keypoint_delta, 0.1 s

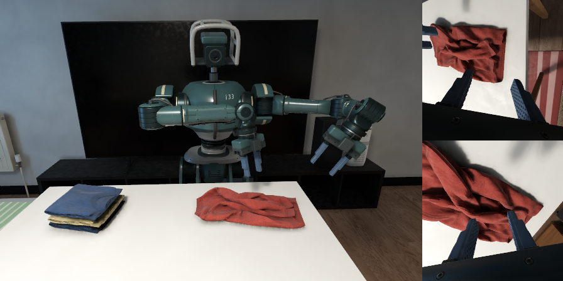R 142 400 816, 17 97 -14, 81 -6 58, 45. L 354 352 751, -50 86 7, 82 50 -29, 58. Base. Camera 1373, 0 33 94, 100 1 0

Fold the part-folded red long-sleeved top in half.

R483500503496501498493503517 L500500500 B500500500
